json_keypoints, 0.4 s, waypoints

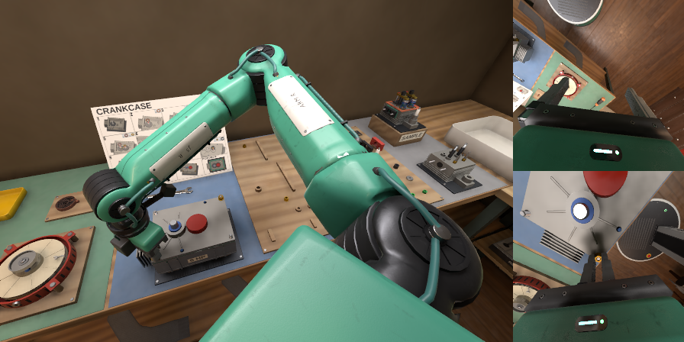R 459 -93 102, 0 -1 -100, -97 -23 0, 12. L 465 317 428, 0 0 -100, 0 100 0, 110. Base. Head -49 42. Camera 110 -62 597, 49 -56 -68, -75 -66 0
{"right": {"points": [459.5, -91.9, 221.6, 474.7, -89.3, 101.5, 443.6, -96.8, 101.6]}, "left": {"points": [465.0, 316.6, 548.3, 464.8, 381.6, 428.2, 464.8, 251.6, 428.3]}, "base": [0.0, 0.0, 0.000], "head": [-0.849, 0.739]}

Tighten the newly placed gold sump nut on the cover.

{"right": {"points": [459.3, -91.1, 221.0, 480.7, -87.1, 100.9, 437.0, -97.5, 101.1]}, "left": {"points": [465.0, 316.8, 548.1, 464.9, 381.8, 428.1, 464.9, 251.8, 428.1]}, "base": [0.1, 0.0, 0.000], "head": [-0.847, 0.739]}
